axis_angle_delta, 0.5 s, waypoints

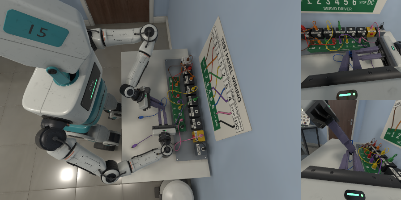R 470 48 117, -22 96 -17, 98 22 1, 15. L 467 60 138, 72 4 -69, 22 -96 17, 11. Base. Camera 446 -267 1069, -5 35 -93, 99 16 1

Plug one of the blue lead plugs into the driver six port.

right position: 0.1 -0.3 0.0; gripper: 3.3
left position: 0.0 0.0 0.0; rotation: 0.99 -0.15 -0.04 0.2; gripper: 0.0
base: 0.0 0.0 0.0
